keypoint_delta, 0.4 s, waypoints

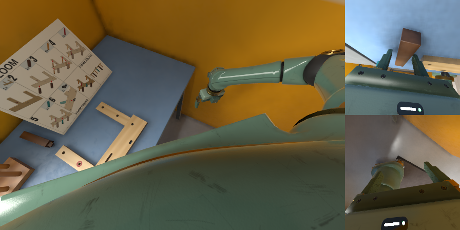R 199 636 342, 0 100 -2, 95 1 31, 110. L -471 604 -210, 43 82 -38, 65 0 76, 54. Base. Camera 627, 2 92 39, 100 -2 0

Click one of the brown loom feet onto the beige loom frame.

R499500500502501501502500500 L502504498500501500500501501 B500500500
